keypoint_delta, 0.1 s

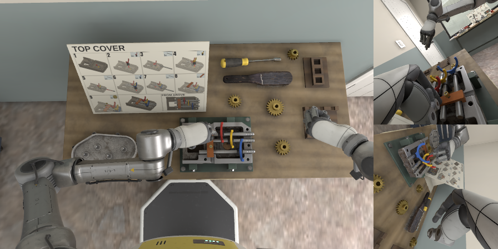R 385 856 189, 16 68 72, -98 3 20, 6, tips 16 35 134, 17 67 136, 7 47 80, -11 44 71. L 60 960 125, 33 94 7, -89 34 -31, 0, tips 22 -48 87, 19 -48 133, 6 -47 80, -11 -43 72. Base. Camera 1051, -1 98 18, 100 1 0

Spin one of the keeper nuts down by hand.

R500500500505500499496501501t500500500i499500500m500500500r500500500 L500501514500499502500499502t500500501i499497501m500500500r500500500 B500500500
